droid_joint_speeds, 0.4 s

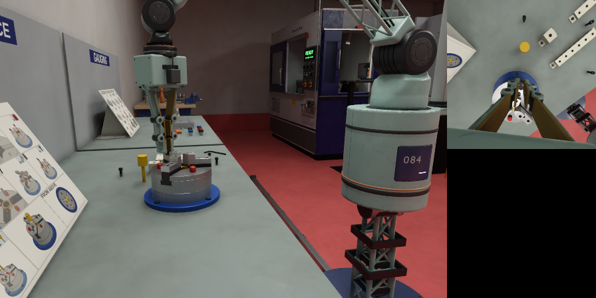R joints 83 44 100 0 36 56, 125 -792 133, 0 0 -100, -65 76 0, 11. Torso joints 219. Camera 977 -755 307, -96 15 -22, 15 99 -1

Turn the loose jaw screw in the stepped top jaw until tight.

[0.00, 0.00, 0.00, 0.00, 0.00, 0.00, 0.85, 0.000]
